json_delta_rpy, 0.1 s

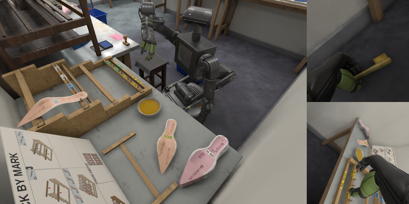R 484 155 949, 44 1 -90, -2 100 0, 59, tips 13 10 125, 21 84 126, 4 85 126, -10 40 66, -21 39 60. L 167 463 20, 16 8 -98, -7 -99 -9, 25, tips 15 -27 125, 21 -67 125, 4 -66 126, -13 -67 122, -28 -70 110. Base. Camera 760 840 1387, -28 -60 -75, -90 43 -1

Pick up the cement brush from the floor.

{"right": {"grip": 0.61}, "left": {"position": {"x": 0.0, "y": -0.5, "z": -1.8}}}
